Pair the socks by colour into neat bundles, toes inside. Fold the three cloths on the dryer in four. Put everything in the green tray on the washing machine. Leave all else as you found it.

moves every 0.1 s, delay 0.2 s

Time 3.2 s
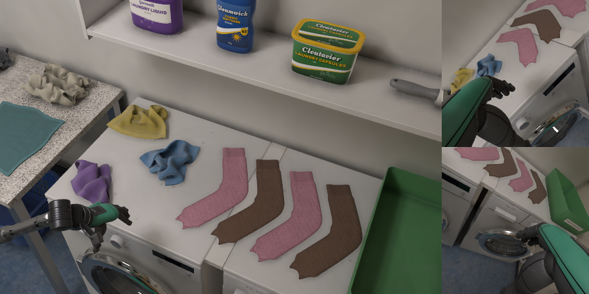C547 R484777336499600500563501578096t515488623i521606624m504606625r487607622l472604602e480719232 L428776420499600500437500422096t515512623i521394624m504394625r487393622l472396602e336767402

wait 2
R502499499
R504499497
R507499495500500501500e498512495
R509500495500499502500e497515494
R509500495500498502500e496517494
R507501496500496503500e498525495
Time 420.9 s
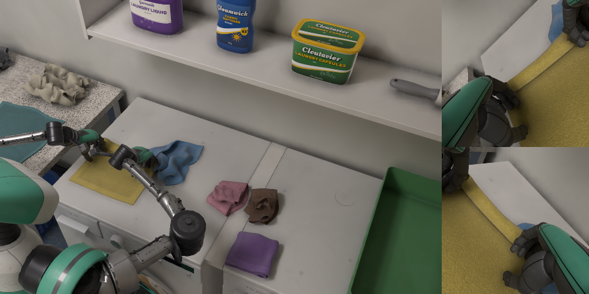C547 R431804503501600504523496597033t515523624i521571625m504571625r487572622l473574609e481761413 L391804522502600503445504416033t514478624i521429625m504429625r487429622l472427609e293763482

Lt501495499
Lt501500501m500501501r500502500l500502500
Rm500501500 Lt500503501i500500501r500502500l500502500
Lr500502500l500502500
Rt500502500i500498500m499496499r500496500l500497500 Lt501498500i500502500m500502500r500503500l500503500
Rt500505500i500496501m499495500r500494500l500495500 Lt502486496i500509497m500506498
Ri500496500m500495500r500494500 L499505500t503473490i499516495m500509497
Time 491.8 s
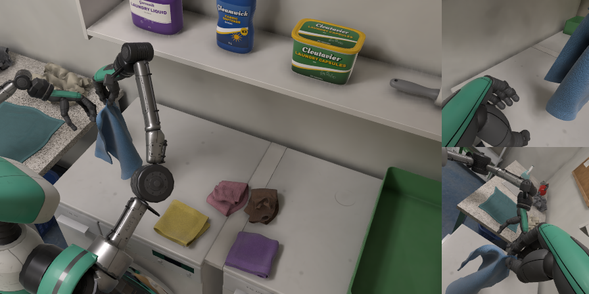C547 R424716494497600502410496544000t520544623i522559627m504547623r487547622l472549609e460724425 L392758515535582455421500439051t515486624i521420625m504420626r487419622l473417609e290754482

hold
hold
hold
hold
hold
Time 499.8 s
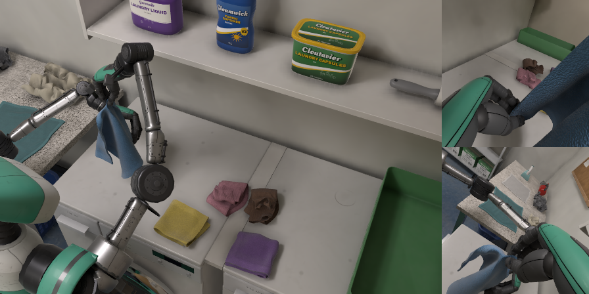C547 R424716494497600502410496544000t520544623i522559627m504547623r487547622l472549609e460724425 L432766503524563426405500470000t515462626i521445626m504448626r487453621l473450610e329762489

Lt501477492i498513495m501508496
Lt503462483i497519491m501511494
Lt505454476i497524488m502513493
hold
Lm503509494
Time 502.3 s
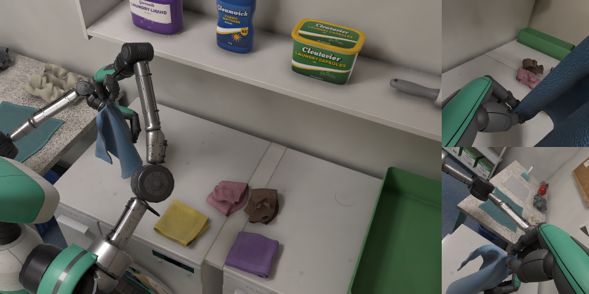C547 R424716494497600502410496544000t520544623i522559627m504547623r487547622l472549609e460724425 L432766503524563426405500470000t516459626i522445627m503454625r487453621l473451610e329762489

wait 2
R501499498500501500500 L495499501
R503499497500503500500 L490497502
R505500495500505500500 L482495504501499500500e484497501
R506500493500506500500 L476494504e478496501
R506500491500508500500e516503489 L471492505502498500500
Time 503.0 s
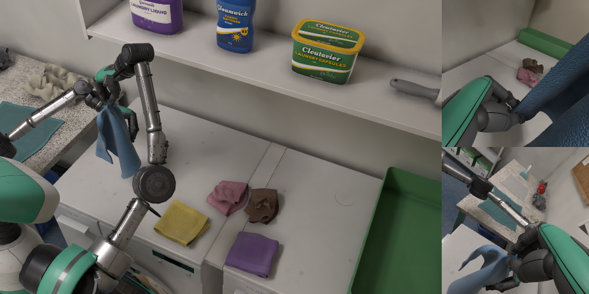C547 R425716493497600502412496547000t520544623i522559627m504547623r487547622l472549609e461724424 L429766503524563426405500470000t516459626i522445627m503454625r487453621l473451610e327762490

R505500490500509500500 L469490504503498501500
R504501489500511500500 L468487502503497501500
R503502489500511500500 L468487500504497502500
R502503488500513500500 L468487498505496502500
R500504488499513500500 L469485496507495503500
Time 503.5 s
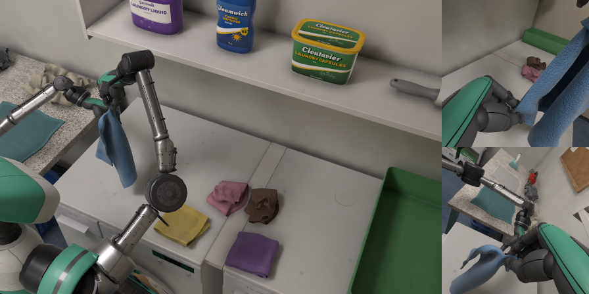C547 R427717489497600502420496560000t520544623i522559627m504547623r487547622l472549609e469726420 L415761505526566430406500465000t516459626i522445627m503454625r487453621l473451610e314760489

R499505487499514500500 L469485493508494504500
R498506486500515500500 L470483491508494504500
R498507486500515500500 L471483490509493504500
R497508486500514500500 L474483490509493505500
R496508487500514500500 L476484489509493506500
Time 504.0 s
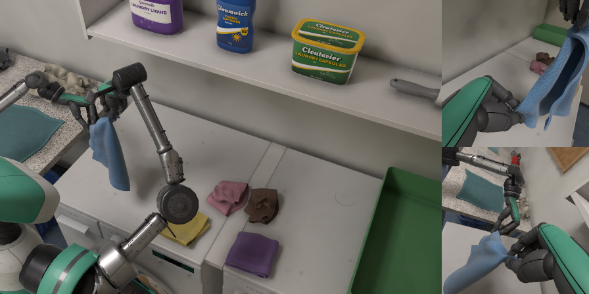C547 R427720483498600503437496577000t520544623i522559627m504547623r487547622l472549609e477729413 L399754503529576441410500456000t516459626i522445627m503454625r487453621l473451610e298757485

R495509488500513500500 L478485489509494506500e479486489
R495510488500513500500 L479485488509494506500
R494510488499512500500 L480484488509493506500
R494511488499512500500e506498489 L482485488509493506500
R494513488500512500500 L482485488510493507500
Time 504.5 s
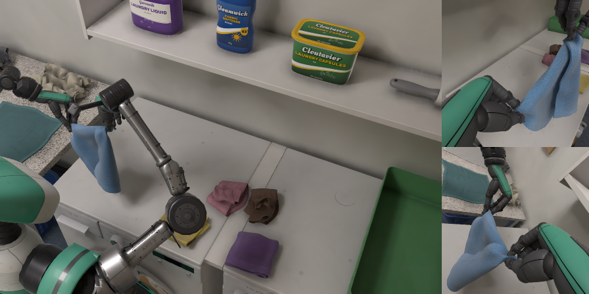C547 R425725476498600504457496590000t520544623i522559627m504548623r487547622l472549609e482731407 L388747498527587458416500445000t516459626i522445627m503454624r487453621l473451610e287750480

R495514488500512500500 L483484487510493508500
R495515488499512500500 L484484486509493508500
R495514489499511499500 L487486487508494507500
R496512490500509499500 L489488488507494507500
R497510492500507499500 L492490491506496506500
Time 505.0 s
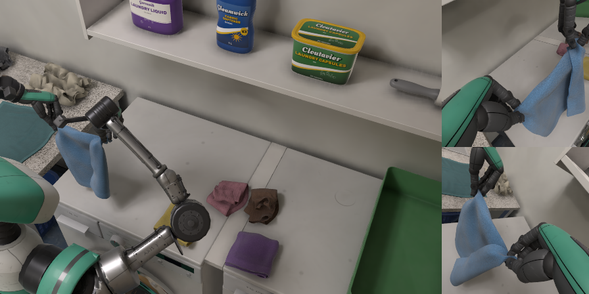C547 R421732471498600503476496597000t519544623i522559627m504548624r487547622l472549609e485731403 L379739493520595477424500435000t516458625i522444627m503454624r487453621l473451610e282744477

R499507494499505500500 L495493494504497504500
R501504497 L497496497502499502500
hold
hold
L499499501500500500500
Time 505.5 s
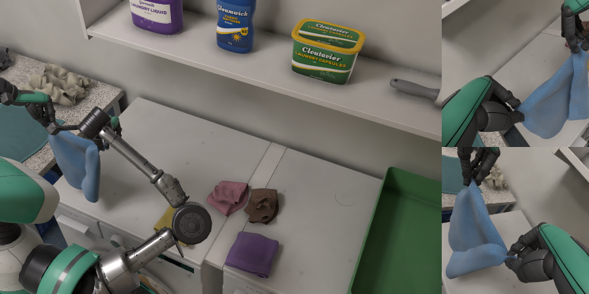C547 R420735468498600504485496599000t519544623i522559627m504549624r487547622l472549609e486731401 L376736489515598485428500431000t516457625i522443627m503454624r487453621l473451610e283741477

L499499501
hold
hold
hold
hold
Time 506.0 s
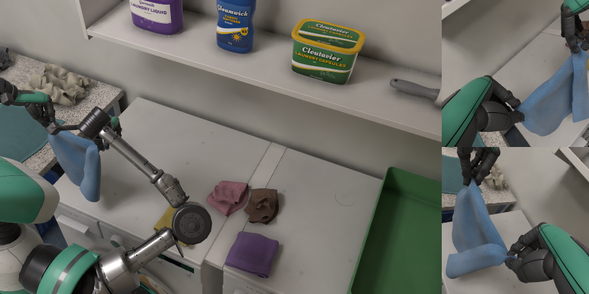C547 R420736468498600504485496599000t519544623i522559627m504549624r487547622l472549609e486731401 L376736489514598486428501431000t516457625i522443627m503454624r487453621l473451610e284741477

hold
hold
hold
hold
hold
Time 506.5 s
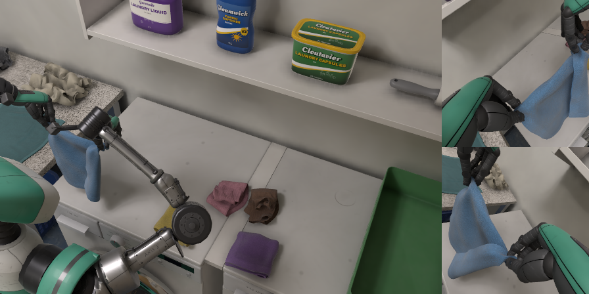C547 R420736468498600504485496599000t519544623i522559627m504549624r487547622l472549609e486731401 L376736489514598486428501431000t516457625i522443627m503454624r487453621l473451610e284741477

hold
hold
hold
hold
hold
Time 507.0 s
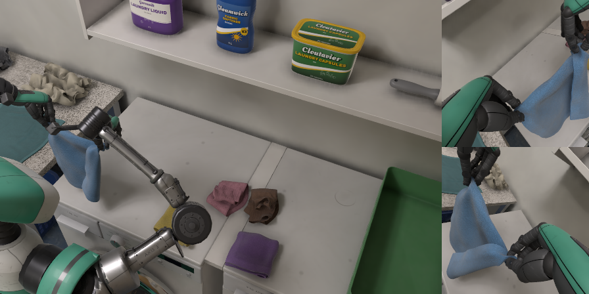C547 R420736468498600504485496599000t519544623i522559627m504549624r487547622l472549609e486731401 L376736489514598486428501431000t516457625i522443627m503454624r487453621l473451610e284741477

hold
hold
hold
hold
hold
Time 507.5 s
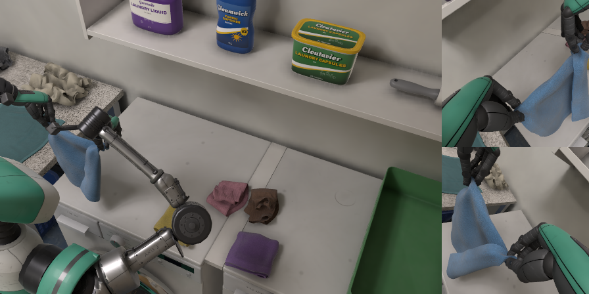C547 R420736468498600504485496599000t519544623i522559627m504549624r487547622l472549609e486731401 L376736489514598486428501431000t516457625i522443627m503454624r487453621l473451610e284741477

hold
hold
hold
hold
hold
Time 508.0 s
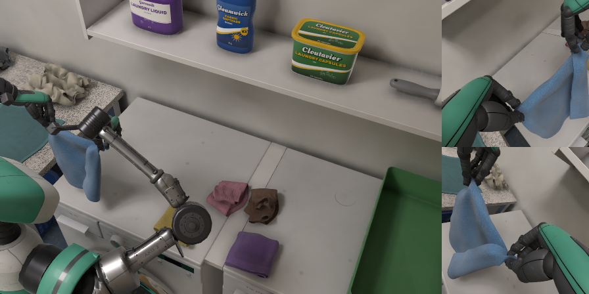C547 R420736468498600504485496599000t519544623i522559627m504549624r487547622l472549609e486731401 L376736489514598486428501431000t516457625i522443627m503454624r487453621l473451610e284741477

hold
hold
R502501499500498499500
R502501499500495498500
R502501499500490498500
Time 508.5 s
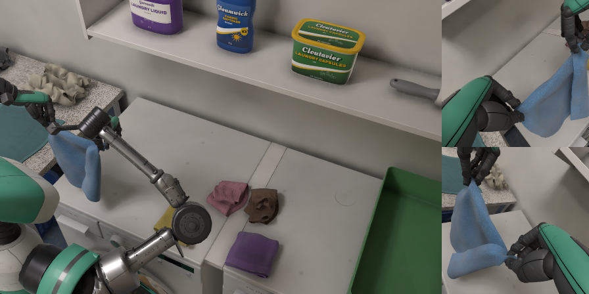C547 R420736468498600504484496599000t519544623i522559627m504549624r487547622l472549609e486731401 L376736489514598486428501431000t516457625i522443627m503454624r487453621l473451610e284741477

R502500500499487498500t501532481 L499500501
R502501500499484498500
R502501500500482498500 L499500501
R502501499500481498500 L499500501
R502501499500480498500
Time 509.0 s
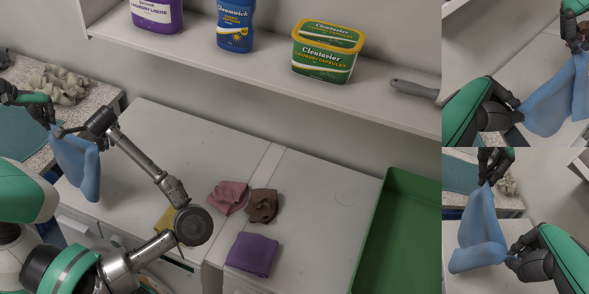C547 R419736468499600504462496592000t520545623i522559627m504549624r487547622l472549609e487735401 L376736489514598486428501431000t516457625i522443627m503454624r487453621l473451610e283741477

R502501499501480498500e501506501 L499500501
R501501499501480498500 L499500501
R502500499501480498500
R501500499501480498500
R501501499500480498500 L499500500
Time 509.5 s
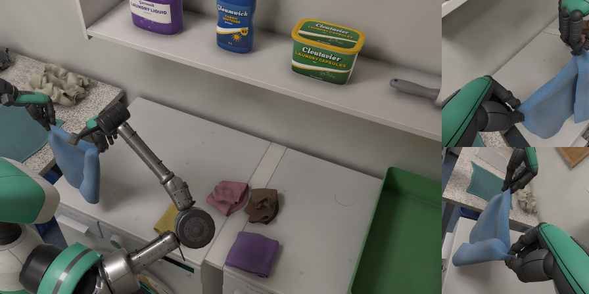C547 R419736467500600506434496575000t520545623i522560627m504548624r487547622l472549609e487739403 L376736489514598486428500431000t516457625i522443627m503454624r487453621l473451610e283741477

R501501499500480498500
R501501499501480499500
R501501499501480499500 L500500501
R502501499501480499500
R501501499501480498500 L500501501
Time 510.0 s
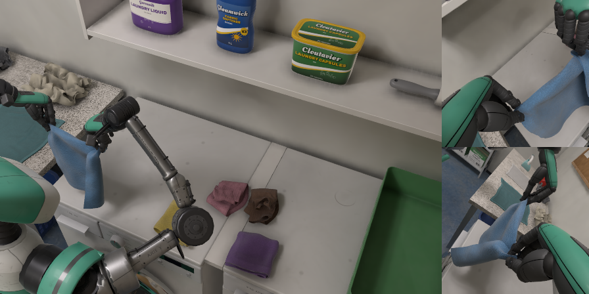C547 R419737467500600507414496552000t520545623i522560627m504548623r487547622l472549609e486742406 L376737489514598486428501431000t516457625i522443627m503454624r487453621l473451610e283741477

R501501499501480499500
R501501499501480499500e495501507 L499500501499500500500
R501501499502480499500
R501500499502480499500 L500500500
R501501499501480500500
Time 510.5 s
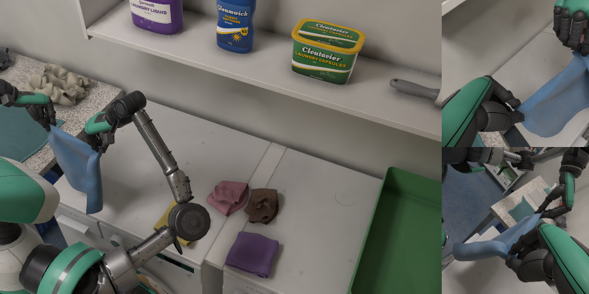C547 R419737467498600510402496518000t521545623i521560627m504547623r487547622l472549609e483744411 L376737489514598485428500431000t516457625i522443627m503454624r487453621l473451610e283741477

R500501500501480500500i498472488
R500501500501479500500 L500500501
R501500499501479499500
R501500499501480500500 L500501500
R500500499502481500500e493495507
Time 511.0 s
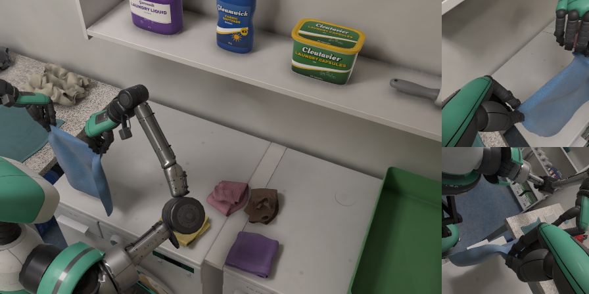C547 R419738467494599511401496483000t521546622i521560627m504546622r487547622l472549609e478745417 L376737489514598485428500430000t516457625i522443627m503454624r487453621l473451610e283741477

R500501499502481500500e495490504
R500501499502481500500e496487502
R500500500501483500500e495489502 L500500500
R500500500501485500500
R500500500500488500500e495494503
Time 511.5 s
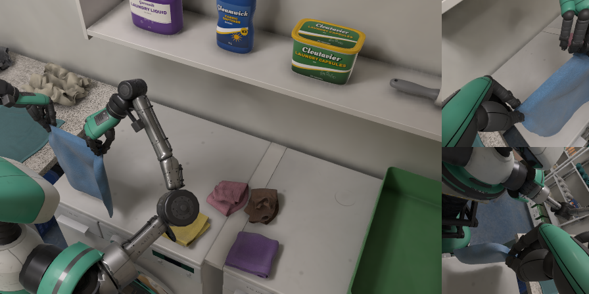C547 R419738467490599511412497453000t522546622i520561627m504545622r487547622l472549609e475741419 L377738489514598485428500431000t516457625i522443627m503454624r487453621l473451610e283741477

R500501499500492500500
R501500499500496500500
hold
hold
hold
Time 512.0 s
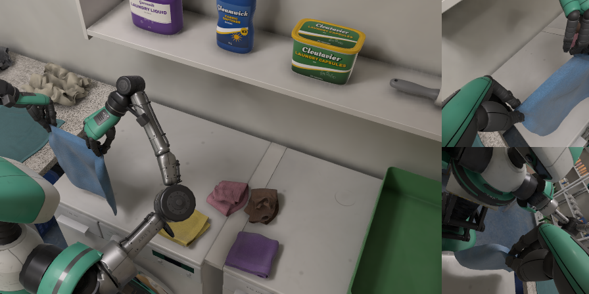C547 R419738466488599510419496442000t522546622i520561627m505545622r487547622l472549609e473740421 L377738489514598485428500431000t516457625i522443627m503454624r487453621l473451610e283742477

hold
hold
hold
hold
hold
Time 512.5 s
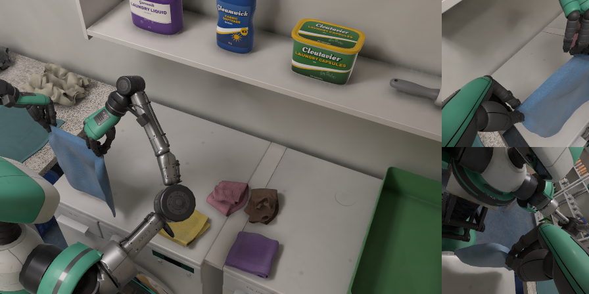C547 R419738466488599510419496442000t522546622i520561627m505545622r487547622l472549609e473740421 L377738489514598485428500431000t516457625i522443627m503454624r487453621l473451610e283742477

hold
hold
hold
hold
hold
